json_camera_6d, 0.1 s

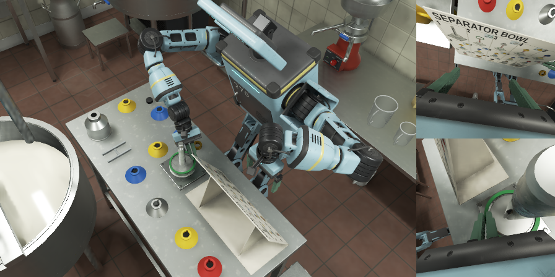R -62 76 1620, 28 90 35, -92 35 -17, 5. L 179 126 1263, -1 61 79, -61 -63 48, 110. Base. Camera 1411, 1 -61 -79
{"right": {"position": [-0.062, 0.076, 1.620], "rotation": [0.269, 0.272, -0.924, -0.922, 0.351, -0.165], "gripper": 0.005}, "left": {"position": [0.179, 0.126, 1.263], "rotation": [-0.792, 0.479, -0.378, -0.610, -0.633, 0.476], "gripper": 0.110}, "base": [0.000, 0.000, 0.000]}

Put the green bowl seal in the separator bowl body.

{"right": {"position": [-0.062, 0.080, 1.626], "rotation": [0.256, 0.275, -0.927, -0.920, 0.365, -0.146], "gripper": 0.000}, "left": {"position": [0.179, 0.126, 1.263], "rotation": [-0.792, 0.480, -0.377, -0.610, -0.633, 0.476], "gripper": 0.110}, "base": [0.000, 0.000, 0.000]}
